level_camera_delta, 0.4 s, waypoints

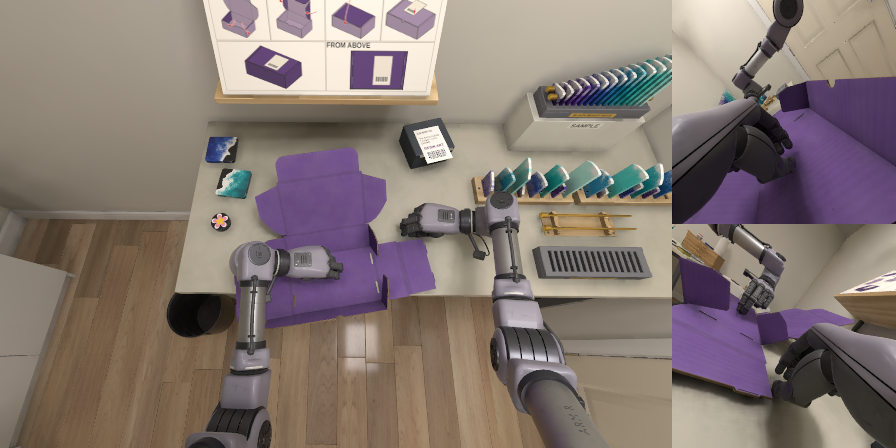R 199 792 283, -50 87 7, -86 -50 12, 9, tips 16 35 123, 21 59 125, 5 59 125, -11 40 65, -27 37 59. L -16 790 166, 42 91 3, -91 42 -5, 11, tips 16 -35 123, 22 -61 125, 5 -61 125, -11 -40 66, -27 -38 60. Base. Head 0 69. Camera 1662, 0 93 36, 100 0 0

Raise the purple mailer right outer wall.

R505502484500500500505t499496501i500502500m500502501r500500500l500500501 L501514492499500500532t500531503i500500500m500500500r500500500l500500499 B500500500
